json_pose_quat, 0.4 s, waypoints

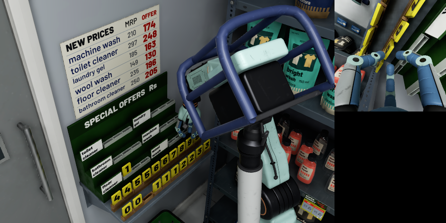R 425 -150 961, 0 0 -100, 100 -1 0, 26, tips 0 -21 146, 18 11 147, -18 11 147. Base. Camera -254 697 1954, 54 -56 -63, -73 -69 0
{"arm": {"position": [0.425, -0.150, 0.961], "rotation": [0.001, -0.710, -0.705, 0.003], "gripper": 0.026, "thumb": [0.000, -0.021, 0.146], "index": [0.018, 0.011, 0.147], "middle": [-0.018, 0.011, 0.147]}, "base": [0.000, 0.000, 0.000]}

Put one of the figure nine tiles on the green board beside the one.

{"arm": {"position": [0.424, -0.149, 0.935], "gripper": 0.017, "thumb": [0.000, -0.017, 0.146], "index": [0.014, 0.008, 0.147], "middle": [-0.013, 0.008, 0.147]}}
